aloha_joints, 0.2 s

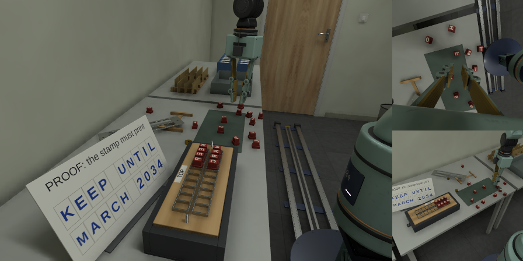R joints 25 25 129 4 27 84, 544 -226 98, 1 3 -100, -93 38 1, 27. Torso joints 37. Base. Camera 511 770 413, 18 -88 -43, -98 -22 3
[0.434, 0.432, 2.245, 0.069, 0.474, 1.461, 0.16, 0.037, 0.000, 0.000, 0.000]

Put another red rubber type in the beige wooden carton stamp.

[0.522, 0.465, 2.196, 0.009, 0.485, 1.479, 0.16, 0.037, 0.000, 0.000, 0.000]
